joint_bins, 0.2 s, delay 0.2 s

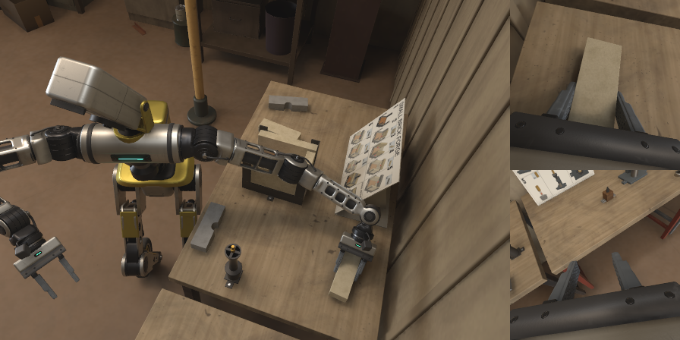R joints 109 65 -105 125 -101 38 24, 470 -130 216, 56 56 -62, 70 -71 0, 52. L joints 4 70 14 38 107 -80 94, 361 677 31, 60 -31 -74, -46 -89 0, 57. Torso joints 338. Base. Camera 869 327 1193, -63 4 -78, 3 100 3

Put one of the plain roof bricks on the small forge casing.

128 128 128 127 129 128 127 120 104 138 143 154 139 131 147 108 127 128 128 128
